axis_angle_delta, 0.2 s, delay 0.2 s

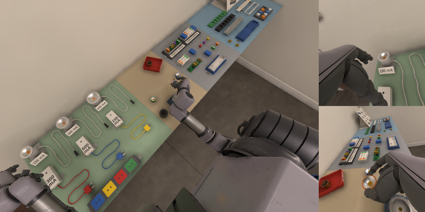R 406 -413 134, 74 -7 -67, -17 -98 -9, 18, tips 12 24 124, 22 69 125, 5 45 63, -12 42 56, -28 40 51. L 589 419 157, 19 -3 -98, -88 -46 -15, 96, tips 15 12 123, 26 -105 124, 5 -106 125, -16 -106 122, -40 -102 103. Base. Camera 198 -41 793, 24 -27 -93, -74 -67 0

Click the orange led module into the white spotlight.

right position: -6.4 3.8 -1.1; rotation: -0.03 0.01 1.00 4.9; gripper: 0.4; thumb: 1.1 4.0 -1.7; index: -0.3 -3.8 -1.9; middle: 0.0 0.0 0.0; ring: 0.0 0.1 -0.1; little: 0.0 0.1 0.0
left position: 0.0 0.0 0.0; rotation: 0.87 -0.43 0.25 0.1
